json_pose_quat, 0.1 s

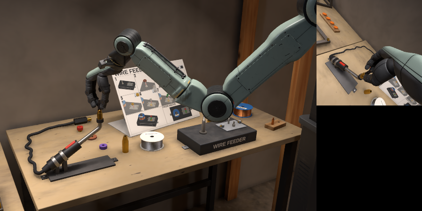R 396 594 240, 0 1 -100, 83 56 0, 17, tips 20 38 149, 30 74 150, 8 74 149, -13 48 80. Base. Camera -801 703 675, 91 -24 -35, -25 -97 2
{"arm": {"position": [0.396, 0.594, 0.240], "rotation": [0.004, -0.468, -0.884, -0.003], "gripper": 0.017, "thumb": [0.020, 0.038, 0.149], "index": [0.030, 0.074, 0.150], "middle": [0.008, 0.074, 0.149], "ring": [-0.013, 0.048, 0.080]}, "base": [0.000, 0.000, 0.000]}

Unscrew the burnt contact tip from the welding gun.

{"arm": {"position": [0.396, 0.595, 0.240], "rotation": [-0.002, -0.619, -0.785, 0.000], "ring": [-0.013, 0.048, 0.079]}}
